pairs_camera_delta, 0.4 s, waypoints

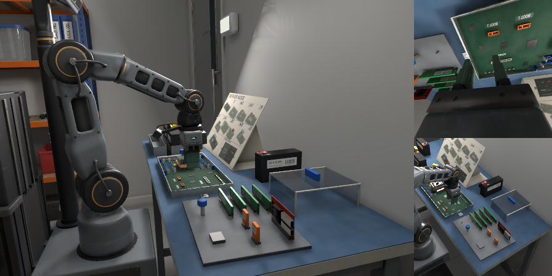R -48 75 930, 3 97 22, -23 -21 95, 38. Base. Camera 362, -3 -98 -21

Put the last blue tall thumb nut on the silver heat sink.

position x=+16 y=+18 z=-79 rotation rx=-1.5 ry=-31.7 rz=-7.2
